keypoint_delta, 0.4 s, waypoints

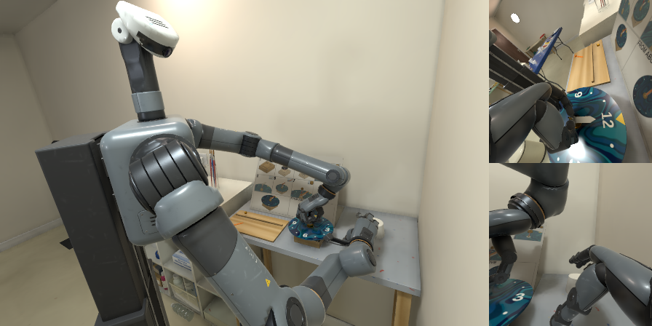R 329 515 720, 7 60 80, 72 -59 38, 96, tips 17 -13 122, 29 104 124, 6 107 125, -18 107 121. L 194 523 793, 0 100 -1, 100 0 -4, 1, tips 17 -32 108, 25 -56 109, 6 -44 64, -14 -43 56. Base. Camera 592, -3 30 95, 99 11 0

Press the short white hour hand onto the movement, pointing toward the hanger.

R500500500500500500499500500t500500500i500502500m500500500r500500500 L500497499496500500505500500t503487494i499512493m500500500r500500500 B500500500
